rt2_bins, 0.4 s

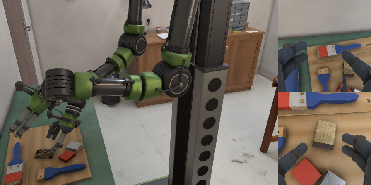R 534 31 64, 60 -11 -79, -2 -99 12, 60, tips 0 -39 145, 12 38 146, -12 38 146. L 607 146 243, 68 -18 -71, -26 -97 0, 61, tips 0 39 146, 12 -39 147, -12 -39 147. Base. Camera 472 885 677, -30 -84 -45, -94 34 -1

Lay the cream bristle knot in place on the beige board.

0 133 129 127 128 128 112 133 128 128 128 128 128 128 128 128 128 128 128 128 128 128 128 131 128 128 128 128 128 128 128 128 128 128 128 128
